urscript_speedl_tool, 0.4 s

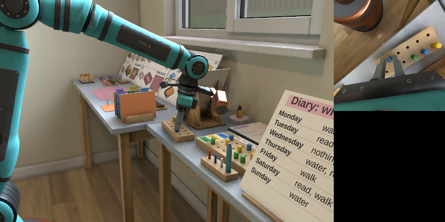R 33 354 1019, -24 97 1, 4 0 100, 21. Camera 404, 0 28 96, 100 2 0

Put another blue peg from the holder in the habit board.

speedl(in_tool([-0.001, 0.000, 0.005, 0.00, 0.00, 0.00]), a=5)
rq_move(206)
